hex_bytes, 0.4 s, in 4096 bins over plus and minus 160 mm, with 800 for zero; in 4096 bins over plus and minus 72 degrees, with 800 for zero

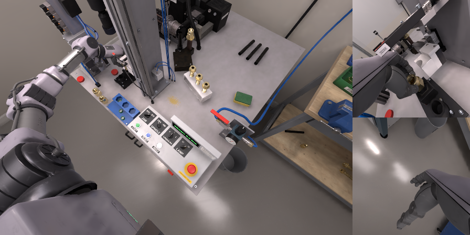R 221 1046 -438, -28 71 -64, 51 68 53, 96, tips 15 -12 123, 26 106 124, 5 106 125, -16 106 122, -40 102 103. L -298 660 602, 14 98 12, -81 19 -56, 25, tips 15 -26 124, 22 -65 125, 5 -66 125, -12 -43 56, -28 -40 51. Base. Head 40 68. Camera 1635, 0 93 37, 100 0 0

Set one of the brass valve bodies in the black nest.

8008008008008008000008008008008008008008008008008008008008008008008008078878017DE806E5C800800800800800800800800800800800800800800800800800800800800
